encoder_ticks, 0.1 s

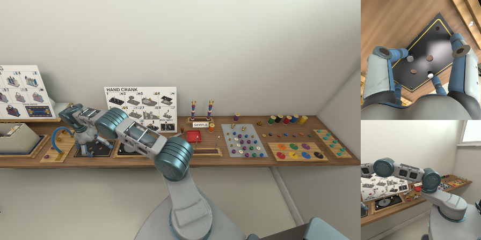R joints 22 -45 68 42 0 70 -115, 712 142 19, 0 0 -100, -74 68 0, 90, tips 0 -54 157, 97 0 156, 0 55 157, -97 0 156. Torso joints 567. Base. Head -43 45. Camera 0 108 742, 52 -48 -71, -68 -73 0
2302,1541,2822,2524,2043,2846,743,90,0,-54,157,97,0,156,0,55,157,-97,0,156,567,0,0,2048,1558,2560

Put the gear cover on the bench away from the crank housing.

2306,1536,2819,2527,2045,2845,742,75,0,-38,154,98,0,156,0,31,152,-97,0,156,567,0,0,2048,1558,2560
